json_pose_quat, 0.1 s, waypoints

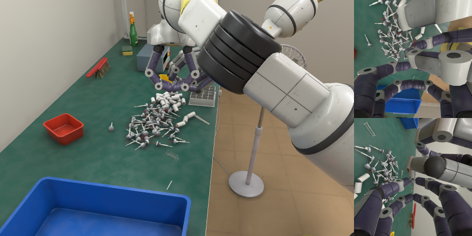R 834 177 199, 62 71 -34, 27 22 94, 13, tips 29 -20 234, 29 19 234, -29 10 233, -29 -9 233. L 776 267 201, -14 22 -96, -84 -55 0, 12, tips 29 19 211, 29 -19 211, -29 -10 211, -29 10 210. Camera 249 948 663, 50 -67 -56, -80 -60 0
{"right": {"position": [0.834, 0.177, 0.199], "rotation": [0.184, 0.309, 0.758, 0.544], "gripper": 0.013, "thumb": [0.029, -0.020, 0.234], "index": [0.029, 0.019, 0.234], "middle": [-0.029, 0.010, 0.233], "ring": [-0.029, -0.009, 0.233]}, "left": {"position": [0.776, 0.267, 0.201], "rotation": [0.065, -0.872, 0.471, 0.116], "gripper": 0.012, "thumb": [0.029, 0.019, 0.211], "index": [0.029, -0.019, 0.211], "middle": [-0.029, -0.010, 0.211], "ring": [-0.029, 0.010, 0.210]}}

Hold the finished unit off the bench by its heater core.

{"right": {"gripper": 0.000, "thumb": [0.029, 0.004, 0.223], "index": [0.029, -0.018, 0.216], "middle": [-0.029, -0.023, 0.215], "ring": [-0.029, 0.023, 0.215]}, "left": {"position": [0.776, 0.268, 0.202], "rotation": [0.061, -0.875, 0.467, 0.113], "gripper": 0.000, "thumb": [0.029, 0.011, 0.207], "index": [0.032, -0.007, 0.204], "middle": [-0.029, 0.002, 0.205], "ring": [-0.029, -0.001, 0.205]}}
